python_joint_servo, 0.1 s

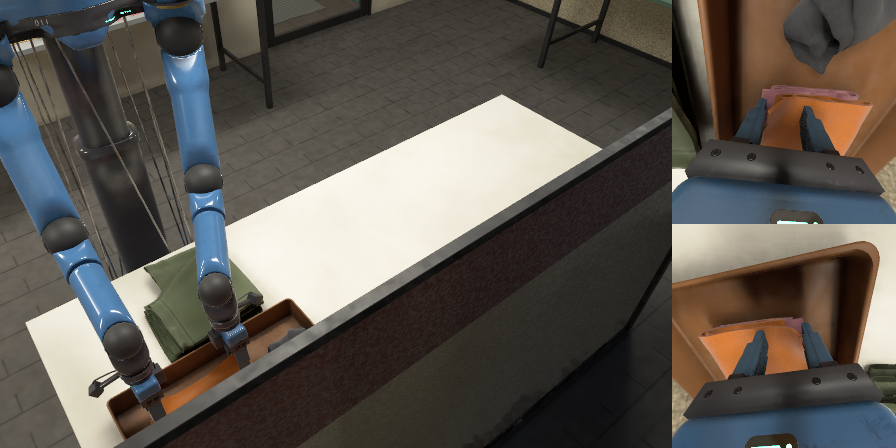R joints -4 28 61 0 -77 -91, 642 -180 52, 21 1 -98, -97 -9 -21, 49. L joints -20 30 57 -6 -76 -63, 620 38 50, 21 3 -98, 97 9 21, 48. Torso joints 756. Base. Camera 1401 -183 1246, -61 39 -69, 54 84 0
right.servo_j([-0.066, 0.480, 1.066, -0.005, -1.338, -1.594])
right.gripper.move(0.049)
left.servo_j([-0.356, 0.518, 1.000, -0.098, -1.333, -1.106])
left.gripper.move(0.048)
torso.move(0.756)
base.move(0.000, 0.000, 0.000)

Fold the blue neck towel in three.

right.servo_j([-0.067, 0.484, 1.068, -0.008, -1.363, -1.593])
left.servo_j([-0.354, 0.527, 0.994, -0.088, -1.359, -1.111])
